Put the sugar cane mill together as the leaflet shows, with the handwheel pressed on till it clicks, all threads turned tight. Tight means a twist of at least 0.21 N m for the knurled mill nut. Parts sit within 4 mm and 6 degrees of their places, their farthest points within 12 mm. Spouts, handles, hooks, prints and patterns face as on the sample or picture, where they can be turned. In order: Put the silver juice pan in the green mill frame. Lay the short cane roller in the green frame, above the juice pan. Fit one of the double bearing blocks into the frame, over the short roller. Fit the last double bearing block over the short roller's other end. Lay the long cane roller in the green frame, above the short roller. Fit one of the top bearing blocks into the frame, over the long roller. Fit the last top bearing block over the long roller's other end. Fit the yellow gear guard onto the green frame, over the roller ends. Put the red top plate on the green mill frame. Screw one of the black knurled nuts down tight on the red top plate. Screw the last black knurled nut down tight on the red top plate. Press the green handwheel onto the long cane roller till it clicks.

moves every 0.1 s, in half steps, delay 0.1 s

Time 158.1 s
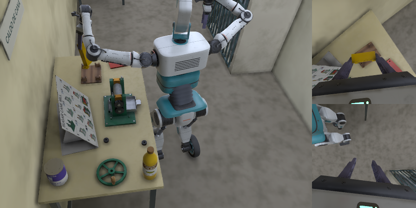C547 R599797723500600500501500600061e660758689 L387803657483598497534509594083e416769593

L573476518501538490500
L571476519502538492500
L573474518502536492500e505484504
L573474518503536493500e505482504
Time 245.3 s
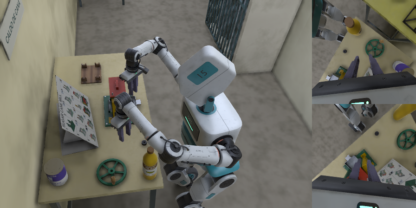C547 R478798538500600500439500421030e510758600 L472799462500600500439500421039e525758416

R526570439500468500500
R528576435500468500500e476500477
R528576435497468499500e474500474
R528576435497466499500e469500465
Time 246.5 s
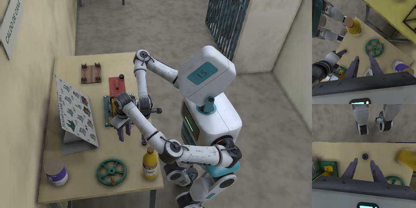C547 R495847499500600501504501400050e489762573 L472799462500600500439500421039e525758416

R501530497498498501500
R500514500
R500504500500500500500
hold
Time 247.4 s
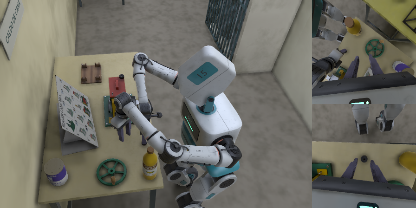C547 R495854499500600500505500400050e487766571 L472799462500600500439500421039e525758416

R500534500500498500500
R502534499
R502530499
R500526500
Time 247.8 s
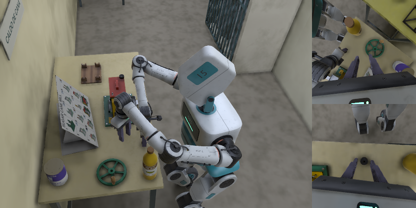C547 R495861498500600500506500400050e486769569 L472799462500600500439500421039e525758416

R500518500
R500510500
hold
hold
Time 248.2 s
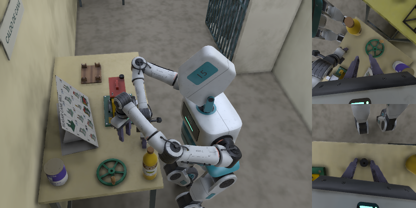C547 R495864498500600500506500400050e485771568 L472799462500600500439500421039e525758416

R500498500500500500496
hold
hold
R500500500500500500496
hold
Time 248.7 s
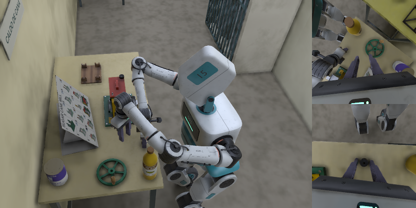C547 R495864498500600500506500400046e485771569 L472799462500600500439500421039e525758416

R500500500500500500496
hold
R500500500500500500496
hold
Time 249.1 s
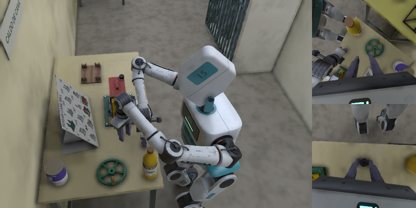C547 R495864498500600500506500400038e485771569 L472799462500600500439500421039e525758416

R500500500500500500496
hold
R500500500500500500496
hold
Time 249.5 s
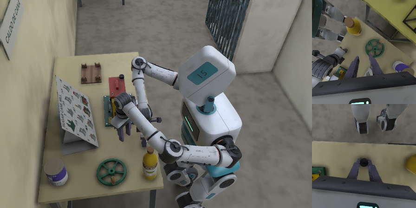C547 R495864498500600500506500400030e485771569 L472799462500600500439500421039e525758416

R500500500500500500496
hold
R500500500500500500496
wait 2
R500490500
R498476501
R495454503
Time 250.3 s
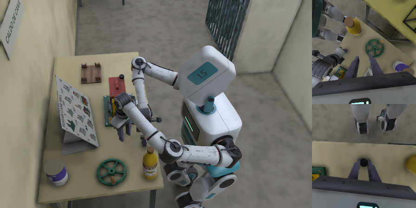C547 R495863498500600500506500400027e485771569 L472799462500600500439500421039e525758416

R489434509500498500500e517466523
R474422523500492500500e525464536
R460420537500490500500
R449422546502488499500
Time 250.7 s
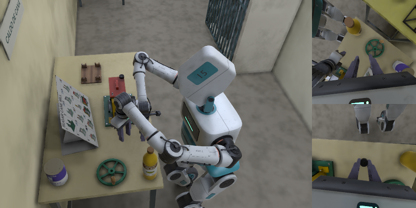C547 R492850501500600500509500400027e489765574 L472799462500600500439500421039e525758416

R443424552502486499500
R441426553501486502500
R440428554501484502500
R440432554503484501500e521492527
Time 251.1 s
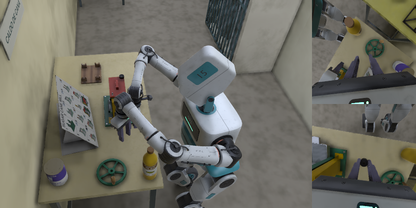C547 R480833512500600499519499402027e496763586 L472799462500600500439500421039e525758416

R438434555503484501500e520488521
R436436559501484502500e517490515
R434438560500484500500
R432444561500484500500
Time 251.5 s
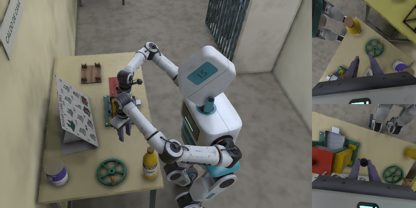C547 R467818524500600500531500405027e500761591 L472799462500600500439500421039e525758416

R431448562503482501500
R431448562502482503500
R431452560502482503500
R442466551501486502500
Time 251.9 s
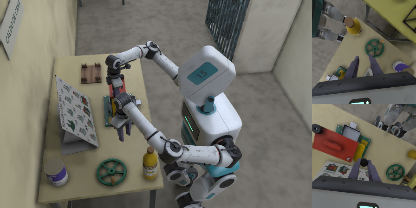C547 R452806538501600499543499410027e501760591 L472799462500600500439500421039e525758416

R455484538503490501500
R475502520
R490514506501498502500e505498504
R498516501e504500507
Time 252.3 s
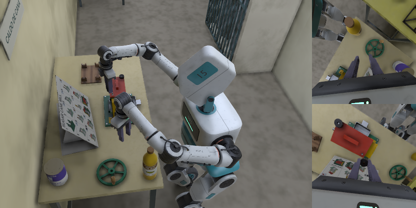C547 R443801547501600500550500413027e499760589 L472799462500600500439500421039e525758416

R500512500
hold
hold
hold
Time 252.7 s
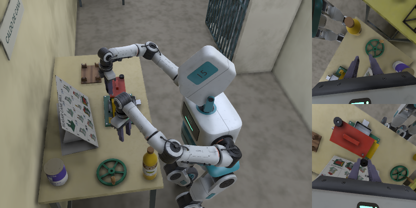C547 R442804547500600500550500413027e500760590 L472799462500600500439500421039e525758416

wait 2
R506504506
R510508512
R512512519
R513514520
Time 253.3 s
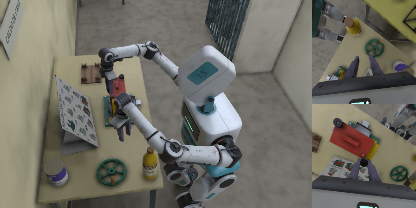C547 R443805548500600500550500413027e500761592 L472799462500600500439500421039e525758416

R509514514
R504512507
R501512502
R500512500
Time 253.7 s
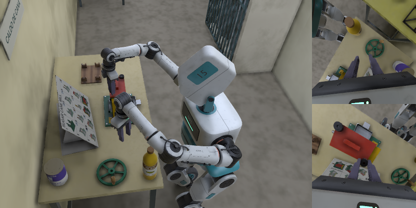C547 R445808551500600500550500413027e502763595 L472799462500600500439500421039e525758416

R500512500
R500510500
R500506500
hold
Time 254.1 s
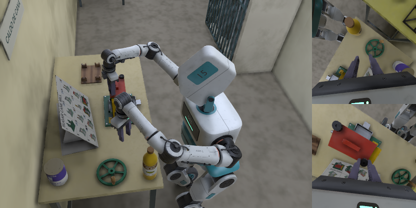C547 R445810551500600500550500413027e502764595 L472799462500600500439500421039e525758416

hold
hold
R500504500
R500508500
R500508500
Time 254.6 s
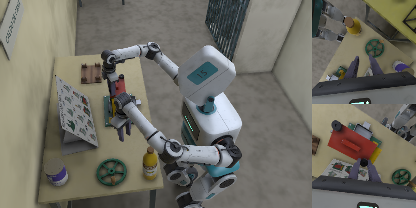C547 R445811551500600500550500413027e503764596 L472799462500600500439500421039e525758416

R499508498500506500500
R499504498500544500500
R499504498500584500500
R499504498500604500500e506492501
